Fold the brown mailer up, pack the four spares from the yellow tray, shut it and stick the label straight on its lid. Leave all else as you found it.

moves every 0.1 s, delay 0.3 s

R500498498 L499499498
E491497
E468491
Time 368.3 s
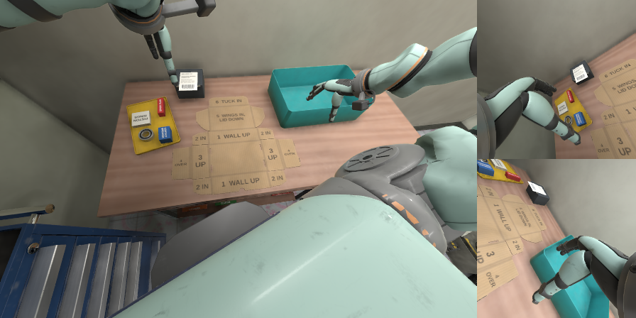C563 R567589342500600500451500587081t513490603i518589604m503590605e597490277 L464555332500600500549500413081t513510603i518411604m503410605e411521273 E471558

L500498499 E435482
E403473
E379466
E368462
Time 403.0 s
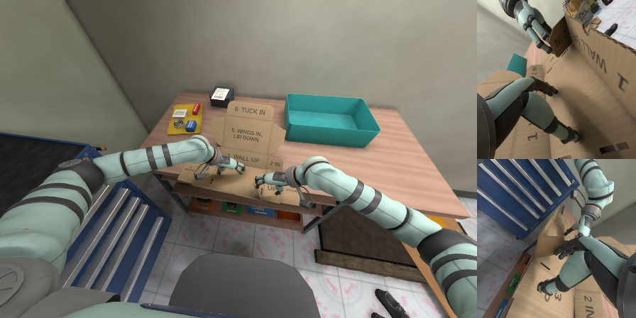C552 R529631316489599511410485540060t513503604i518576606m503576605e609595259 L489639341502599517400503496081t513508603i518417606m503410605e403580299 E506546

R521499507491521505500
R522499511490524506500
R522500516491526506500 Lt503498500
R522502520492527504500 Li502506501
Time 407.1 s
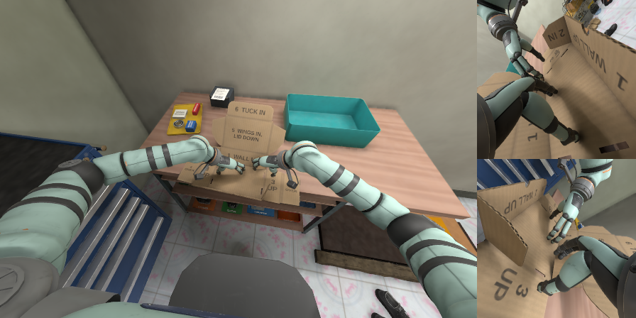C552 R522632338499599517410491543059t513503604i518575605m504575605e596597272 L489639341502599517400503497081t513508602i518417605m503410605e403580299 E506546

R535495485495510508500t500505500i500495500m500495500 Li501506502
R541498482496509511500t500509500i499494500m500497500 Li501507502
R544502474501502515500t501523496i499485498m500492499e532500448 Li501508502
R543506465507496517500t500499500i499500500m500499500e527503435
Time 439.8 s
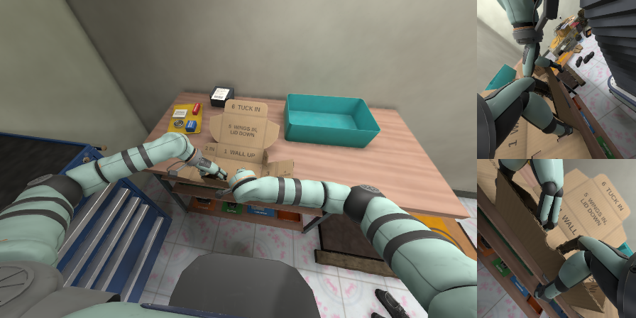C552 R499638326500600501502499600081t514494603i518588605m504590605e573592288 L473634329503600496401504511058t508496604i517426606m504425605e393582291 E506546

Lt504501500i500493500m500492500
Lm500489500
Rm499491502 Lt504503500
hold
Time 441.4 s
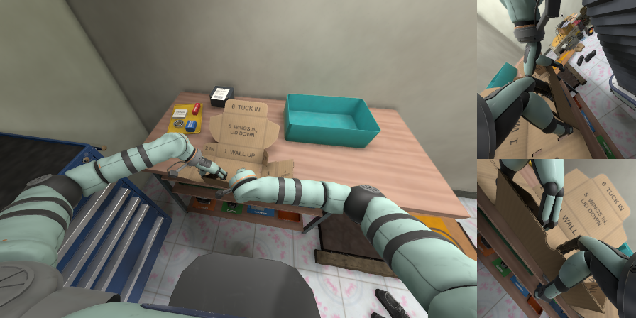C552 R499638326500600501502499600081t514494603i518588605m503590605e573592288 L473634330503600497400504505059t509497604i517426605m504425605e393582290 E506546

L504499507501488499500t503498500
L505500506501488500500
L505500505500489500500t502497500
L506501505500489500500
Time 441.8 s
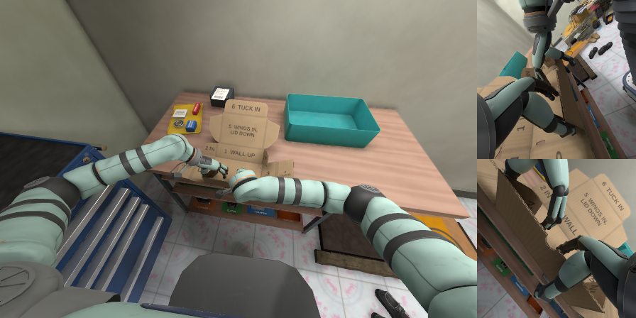C552 R500638326500600501502499600081t514494603i518588605m503590605e573592288 L474634334505600500401505487062t513499604i517425605m504425605e392583289 E506546

L506501504500488500500t502496500
Rt499500500 L506500504500488500500
L506501502500489500500t501498501
L507502500500489500500
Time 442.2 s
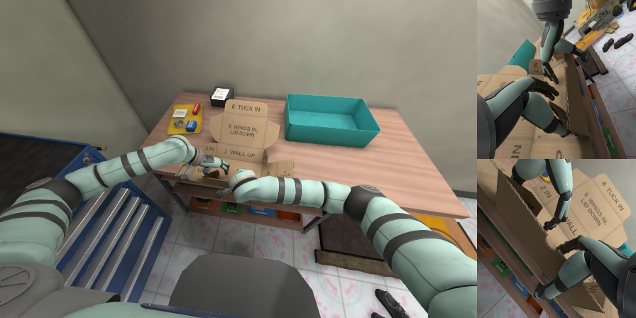C552 R499638326500600501502499600081t514494603i518588605m503590605e573592288 L477634336505600501405505468060t513497604i517425605m504425605e393584289 E506546

L508501498501489500500
L507501496501490500500
Rt501500500 L505501492500492500500
L501500489
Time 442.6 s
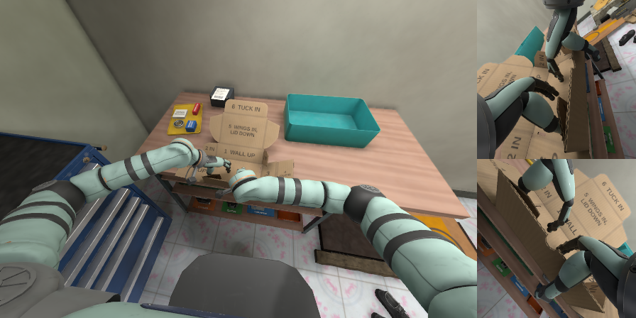C552 R499638326500600501502499600081t513494603i518588605m503590605e573592288 L479635337505600502411505454059t513496605i517425605m504425605e394587288 E506546

L498498494t503501500
L497495509t506504500
Rm499491503 L493490520500501500500t506506499
L488485524500503498500t503505499
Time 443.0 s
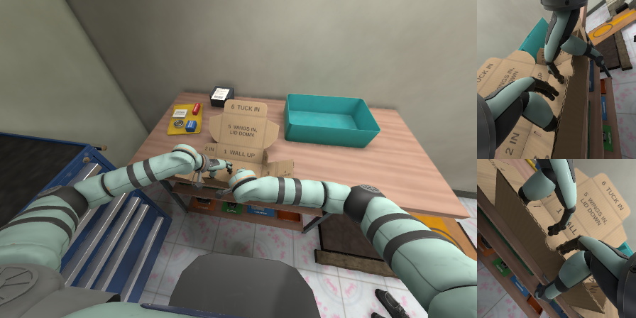C552 R499638326500600501502499600081t513494603i518588605m504589605e573592288 L480635334505600503416505446055t509492605i517425605m504425605e394588286 E506546

L481479521500507496500
L471471514500511494500t499501500
L468469508501513493500t498499500
L473473505501512493500
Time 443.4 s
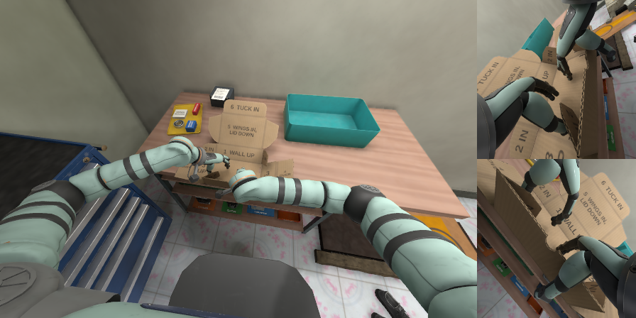C552 R499638326500600501502499600081t513494603i518588605m504589605e573592288 L476630342507600502414507449060t515497604i517424605m504425605e392581289 E506546

L482481504500508495500
hold
Rm499492502 L500498501
hold
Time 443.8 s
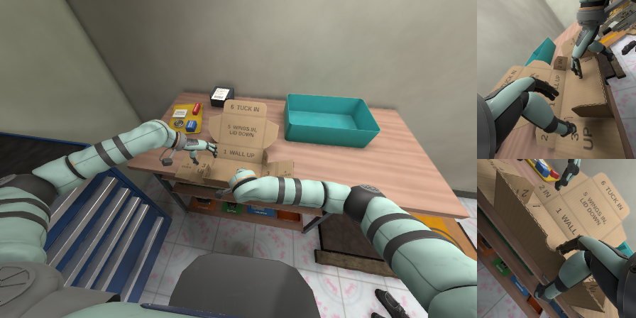C552 R500638326500600501502499600081t513494603i518588605m504589605e573592288 L464618346517598502408517465060t513497604i517424605m504425605e385574286 E506546

hold
hold
hold
Rm498493503
hold
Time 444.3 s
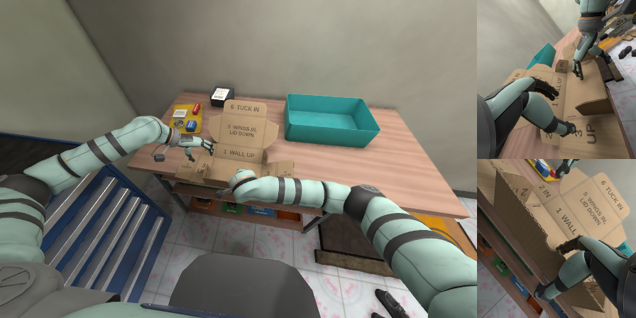C552 R499638326500600501502499600081t513494603i518588605m503589606e573592288 L463617346518598501407517467060t513497604i517424605m504425605e385574286 E506546

hold
hold
L501499500
Rm499493502
hold
Rm499494502
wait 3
R502508499494500501500 L489505502499497500500
R502507499493500501500m498494502 L476511505497493501500
R502507500492501501500 L464517511495487501500
R502507501491501501500m498495502 L458522518493482500500
R502507500491500501500 L465523525492478499500
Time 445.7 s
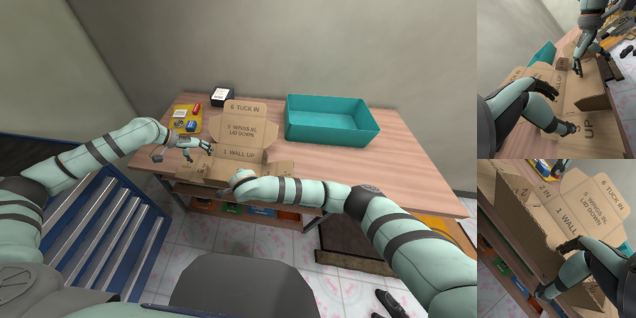C552 R499638327500600500501500600081t513494603i518588605m503589605e573592288 L457620347518598500409516462060t513497604i517424605m504425605e383574284 E506546

R503507499492500501500m499496502 L478522530491477499500
L491519538490481500500
R503508499m499497502 L503515545489487501500
Rm499497502 L511511545489494501500
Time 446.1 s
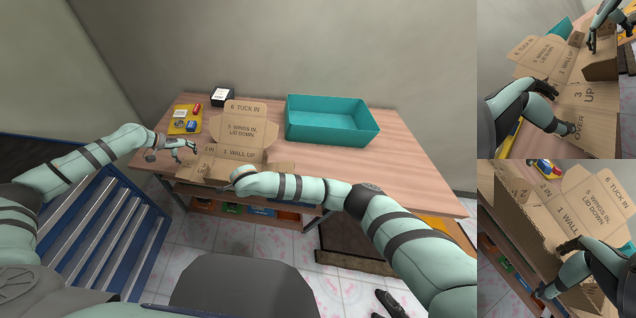C552 R500637327499600495501505600081t514494603i518588605m503588605e573591289 L442631359521597492428509431060t513497604i517424605m504425605e383576283 E506546

L517508539491498501500
Rm499498503 L524505521494500501500
Rm499499503 L528502504
L525500495
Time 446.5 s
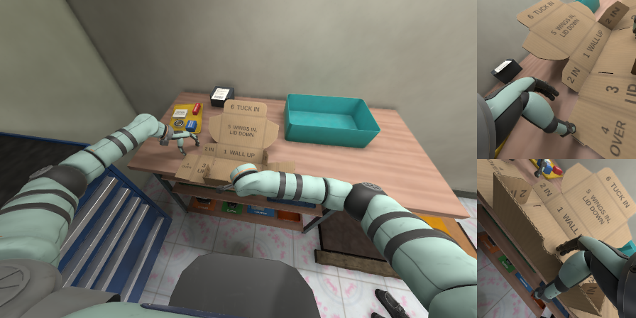C552 R500637327499600495501505600081t514494603i518588605m503587605e573591289 L445636375522595479434499425060t513497604i517424605m504425605e402579299 E506546

Rm499500502 L519499491502502501500
Rm499500502 L507495485504507501500
Rm499501502 L496491480506511502500
Rt499500500 L492491481507513501500
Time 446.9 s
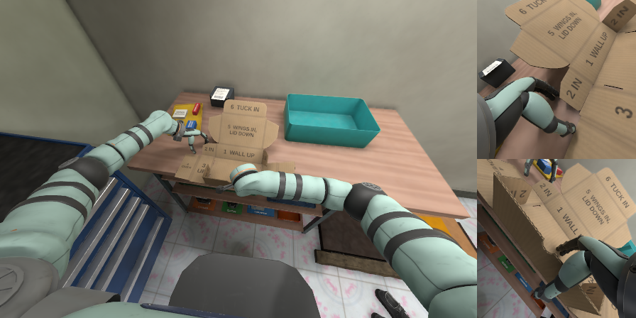C552 R499637327499600495501505600081t514494603i518588605m503588606e573591289 L455637373520596478432498427060t513497604i517424605m504425605e405580301 E506546

Rm499502501 L493492483507514501500
L495493485508515501500
Rm499502501 L497494487508515501500i501501500
Rm499503501 L500494487507514500500
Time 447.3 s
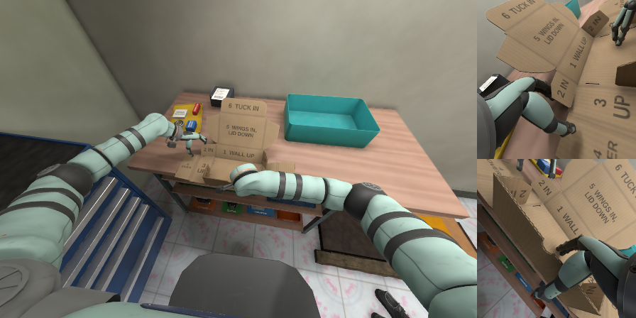C552 R500637327499600495501505600081t513494603i518588605m503588606e573591289 L452633366515598485420503440060t513497604i517424605m504425605e397579295 E506546

L504495487507514499500
L507496488508514499500
Rm499504501 L509497489508514498500
L511498489508514499500
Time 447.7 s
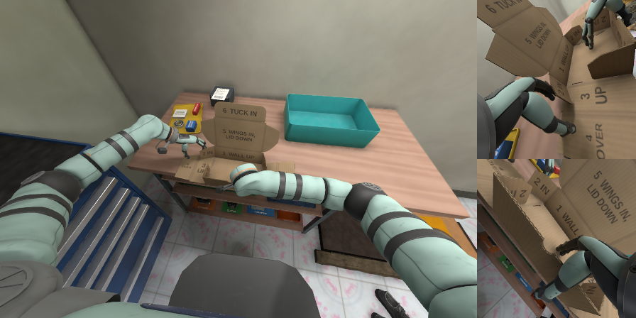C552 R500637327499600495502505600081t513494603i518588605m503588605e573591289 L452631360512599495409509460060t513497604i518424605m504425605e393580291 E506546

L516498489508514500500
Rm499504501 L524499491508514501500
Rm499505501 L532501495508513503500
L535505502507510505500m500499500
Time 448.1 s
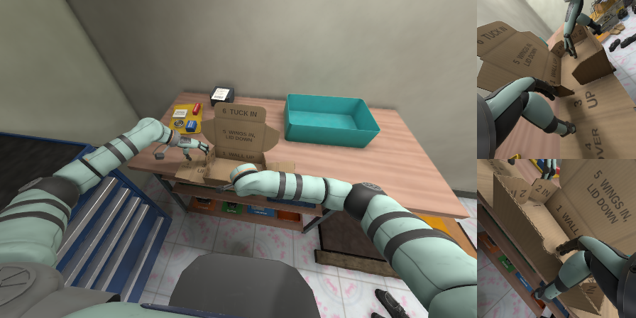C552 R500637327499600495502506600081t513494603i518588605m503588605e573591289 L458630355513599506402514484060t513497604i518425605m504425605e392583289 E506546

L533509507506507506500
Rm499505500 L526510511505505505500m500498500
L519510512503504504500
Rm499506500 L511506508502502502500
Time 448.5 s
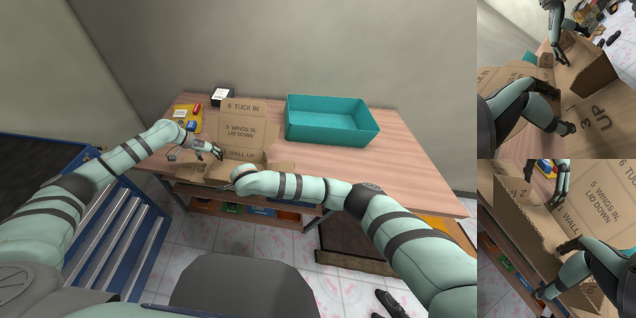C552 R499637327499600494502506600081t513494603i518588605m503589605e573591289 L472633356508599515400508500059t513497604i518425605m504425605e400585295 E506546

hold
hold
Lm499497500
hold
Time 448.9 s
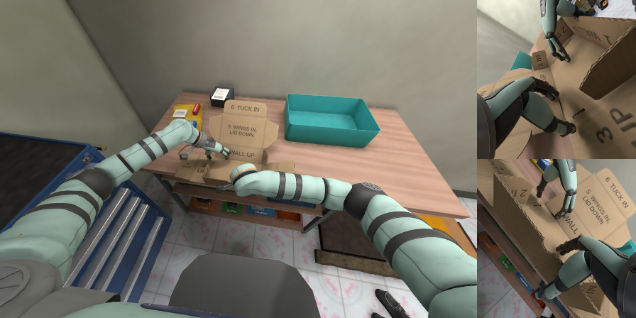C552 R499637327499600494502506600081t513494603i518588605m503589605e573591289 L475636359506598517400505503059t513497604i518425605m504425605e406586298 E506546

hold
Rm499506501
hold
L497497498499499500500t500494500i500506500m500505500
